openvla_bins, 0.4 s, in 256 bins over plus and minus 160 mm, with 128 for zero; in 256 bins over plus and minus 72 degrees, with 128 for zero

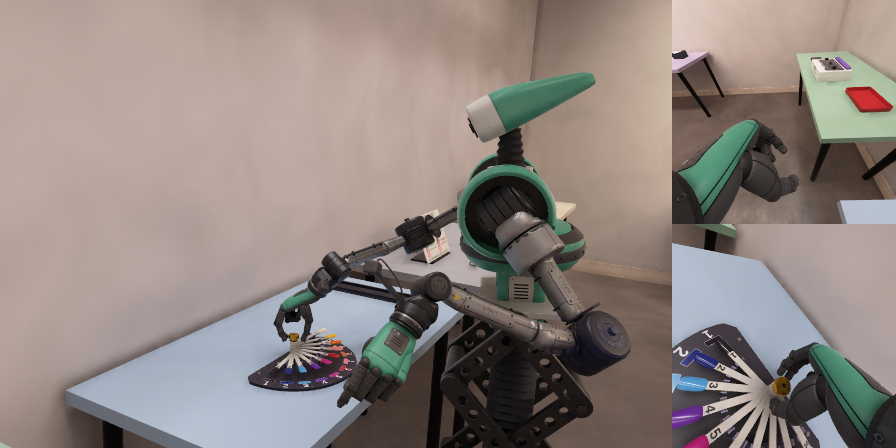R -111 297 1537, -3 98 20, -99 -6 12, 34, tips 15 22 124, 24 71 125, 6 72 126, -10 40 64, -22 40 57. L 17 273 941, -56 78 29, 22 -21 95, 21, tips 15 -22 124, 15 -72 125, 7 -44 74, -9 -40 66, -21 -39 60. Base. Camera 677, 4 -98 -20

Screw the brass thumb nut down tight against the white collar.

128 128 128 131 60 113 83 128 130 128 128 127 128 128 125 128 128 128 129 129 127 131 128 128 128 128 128 128 57 128 128 128 128 128 128 128 128 128 128 128 128 128 128 128 128 128 128
